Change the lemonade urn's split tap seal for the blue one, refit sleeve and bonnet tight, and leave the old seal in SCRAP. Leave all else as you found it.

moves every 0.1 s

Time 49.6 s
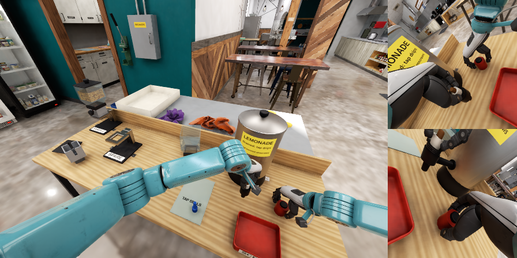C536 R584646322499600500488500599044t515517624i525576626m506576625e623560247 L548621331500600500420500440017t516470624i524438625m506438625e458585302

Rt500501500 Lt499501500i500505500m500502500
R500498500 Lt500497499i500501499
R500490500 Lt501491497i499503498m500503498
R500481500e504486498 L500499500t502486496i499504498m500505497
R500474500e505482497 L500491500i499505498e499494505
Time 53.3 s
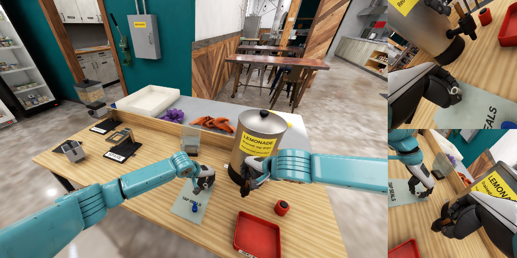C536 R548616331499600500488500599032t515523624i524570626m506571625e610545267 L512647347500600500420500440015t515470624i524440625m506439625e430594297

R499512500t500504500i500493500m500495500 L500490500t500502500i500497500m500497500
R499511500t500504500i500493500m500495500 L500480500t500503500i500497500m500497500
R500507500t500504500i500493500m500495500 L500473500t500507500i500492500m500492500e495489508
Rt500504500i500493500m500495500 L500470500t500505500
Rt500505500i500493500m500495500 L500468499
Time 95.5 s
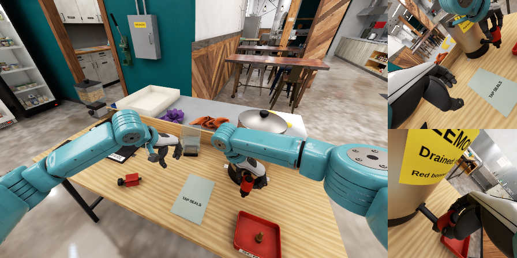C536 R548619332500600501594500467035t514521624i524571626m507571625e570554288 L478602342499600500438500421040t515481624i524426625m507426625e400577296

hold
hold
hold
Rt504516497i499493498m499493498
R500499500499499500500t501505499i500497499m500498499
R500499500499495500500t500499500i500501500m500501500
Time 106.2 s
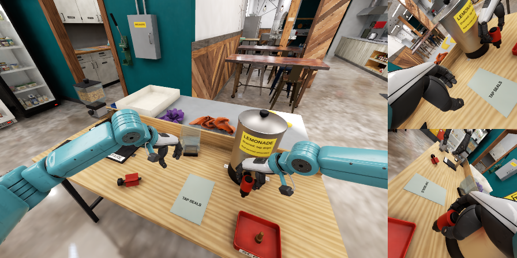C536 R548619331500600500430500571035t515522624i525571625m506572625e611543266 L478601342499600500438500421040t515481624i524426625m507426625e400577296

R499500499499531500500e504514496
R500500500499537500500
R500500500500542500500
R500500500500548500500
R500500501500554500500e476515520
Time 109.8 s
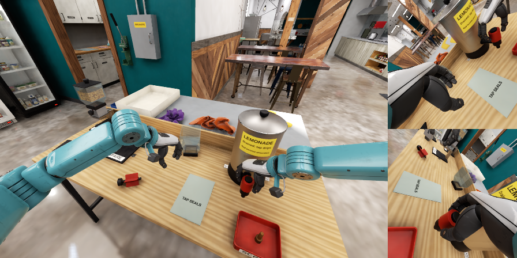C536 R548620331500600499442501582045t515517624i524577625m506577625e604530270 L478601342499600500438500421040t515481624i524426625m507426625e400577296

R500499503501482500500
R499500501501482500500
R499500500500481500500
R500500500500479500500e514541492
R500500500500470500500e507549495
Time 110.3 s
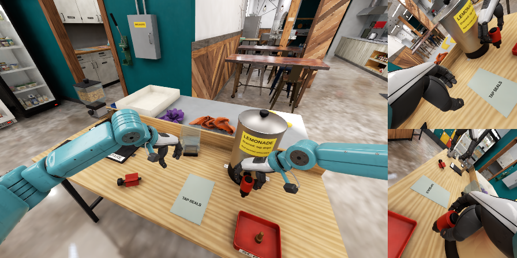C536 R547619332500600500419500558045t515517624i524577625m506577625e608541269 L478601342499600500438500421040t515481624i524426625m507426625e400577296

R501501500501461500500e496549501
R500500500501466501500
R499499500501482501500
hold
R500500499
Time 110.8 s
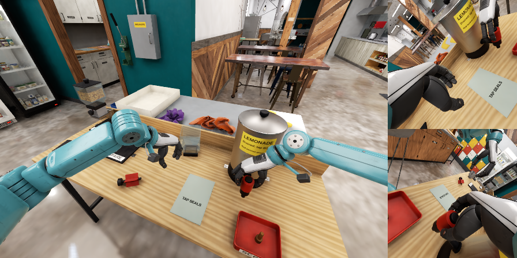C536 R548619331499600500402499519045t515517624i524577625m506577625e606555270 L478601342499600500438500421040t515481624i524426625m507426625e400577296

hold
Rt500503500i500498500m500498500
Rt500505500i500496500m500495500
R501500500500501499500i500496500
Rt500499500i500496500m501496500
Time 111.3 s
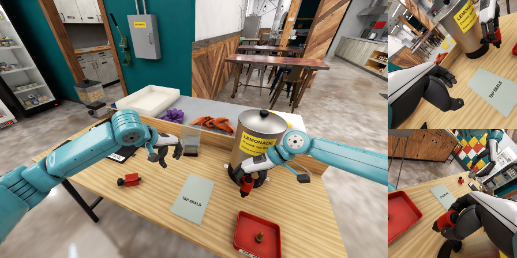C536 R548619331500600500402500520039t515519624i524573625m506573625e606554270 L478601342499600500438500421040t515481624i524426625m507426625e399577296

R500500500500501500500i500496500m501500500
Ri500496500
R500500500500504500500t501507499i500499500m500497499
R501500500500517500500t502518497i499494499m499492498
R501501500499530499500t502518497m499492498e512482491
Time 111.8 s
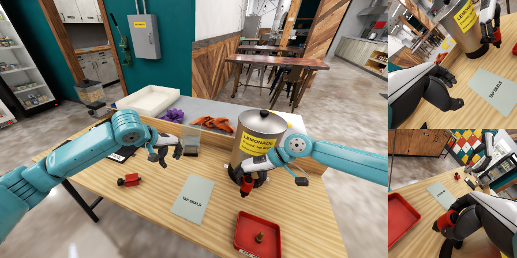C536 R548620331500600500405500530036t515520624i524572625m507572625e608553268 L478601342499600500438500421040t515481624i524426625m507426625e400577296

R501500500500536500500t501518496i499492498m499491497
R500500500500535500500t501519496i499490498m500489497
R500500500499532501500t501522494i499489497m500488496e502480499
R499500499499530501500t502525493i498487497m500487496e503498497
R500500499499531500500t502526492m499486495e505514495
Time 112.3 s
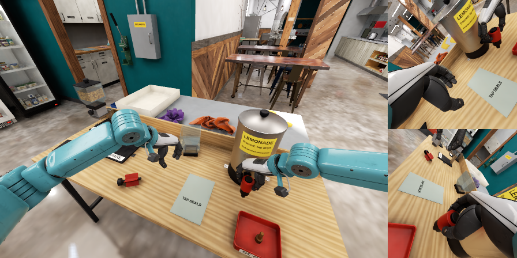C536 R548620331500600499442500581034t514522624i524571625m507572625e611544266 L478601342499600500438500421040t515481624i524426625m507426625e400577296

R500500500500536500500
R500500501500541500500
R500500501500547500500
R501500501500552500500e478514518
R501500501500556500500
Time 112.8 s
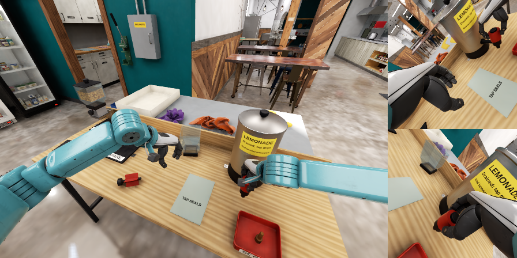C536 R548620331499600500518500598034t515522624i524571625m506572625e607553269 L478601342499600500438500421040t515481624i524426625m507426625e400577296

R501500501500557500500e462512527
R501500500500557499500
R501500500499557499500
R501500500499557500500e456505520
R501500499499556499500e456492519
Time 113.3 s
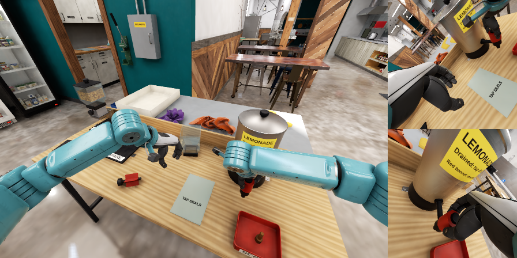C536 R548620332499600500593501536034t511522624i524570625m506572625e586559281 L478601342499600500438500421040t515481624i524426625m507426625e400577296

R501500499499556499500e457487517
R501500498499557499500t508526493e459489513
R501499497500544500500t514525494e471492508
R500499500501522500500t517525494i497488497
R500499501t519524493
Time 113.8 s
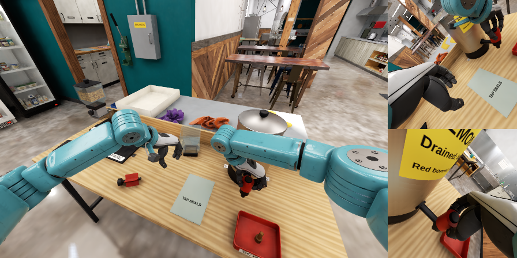C536 R548620331500600500595500469030t504525623i525571625m506569624e570555288 L478601342499600500438500421040t515481624i524426625m507426625e400577296

Rt520524493i497486496m500490497
hold
Rt514517496i498490497m500493498
Rt504505499i499497499m500498499
R501498504t499499500i500501500m499500500
Rt500498500m500501500
R501495503t501498500i500502500m500502500
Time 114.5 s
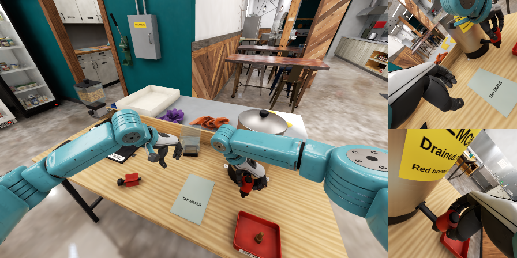C536 R548620331500600500595500468033t503523623i525572625m506570624e570555287 L478601342499600500438500421040t515481624i524426625m507426625e399577296

R500487502t502498500i500502500e502487501
R501479502t504493501i500506500m500506500e502477502
R501472501t508487501i500510500m500513500e501471502
R501468499500499500500t510482501i499515500m500520500e502466500
R504463494500497500500t507488501i499511500m500513500e507458497
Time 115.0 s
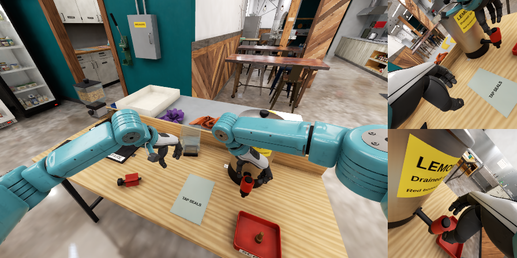C536 R548608331500600501595501468059t511510624i525583625m506584625e570543288 L478601342499600500438500421040t515481624i524426625m507426625e400577296

R510462488499493500500m500505500e517457492
R519471478499488500500e533465486
R525483470499484500500t501500500e540469482
R528493466500483500500e539471478
R528498465500482500500
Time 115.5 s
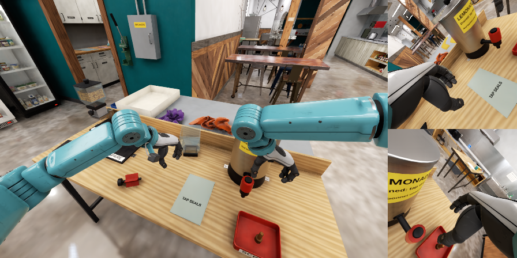C536 R558596320500600501599500490070t515504624i524589625m506590625e586524280 L478602342499600500438500421040t515481624i524426625m507426625e399577296

R528501464499482500500
R527500466499482500500
R523500471499485500500
R517500478499489500500
R509500489499494500500
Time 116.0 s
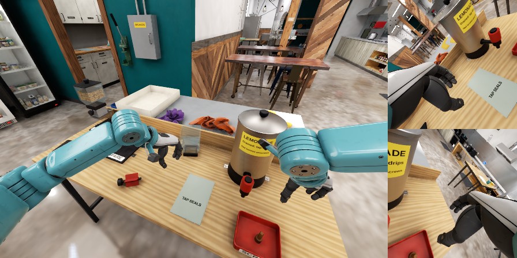C536 R570596304499600500598501518070t515504624i524589625m506590625e604520267 L478601342499600500438500421040t515481624i524426625m507426625e399577296

hold
hold
R499500500
hold
hold
R499500500
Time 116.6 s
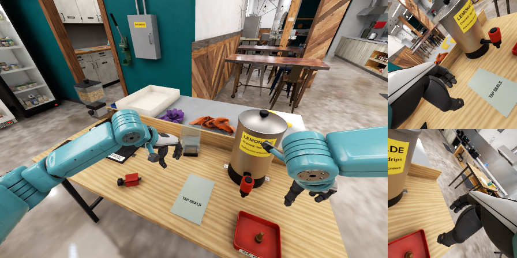C536 R571596303499600500598501520070t515504624i524589625m506590625e605520266 L478601342499600500438500421040t515481624i524426625m507426625e400577296

hold
hold
hold
hold
hold
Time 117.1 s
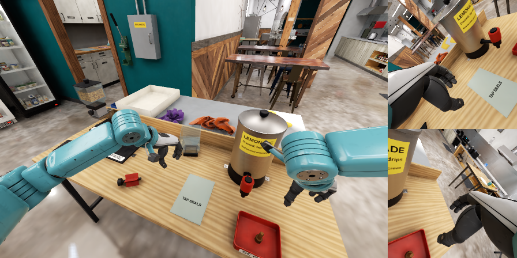C536 R571596303499600500598501520070t515504624i524589625m506590625e605520267 L478601342499600500438500421040t515481624i524426625m507426625e400577296

hold
hold
hold
hold
hold
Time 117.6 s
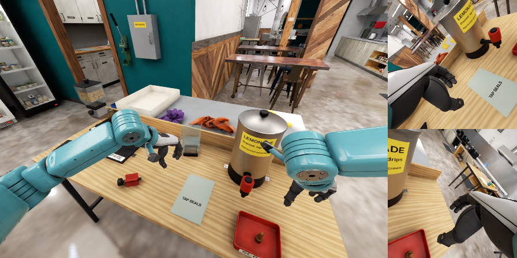C536 R571596303499600500598501520070t515504624i524589625m506590625e605520267 L478601342499600500438500421040t515481624i524426625m507426625e400577296

done
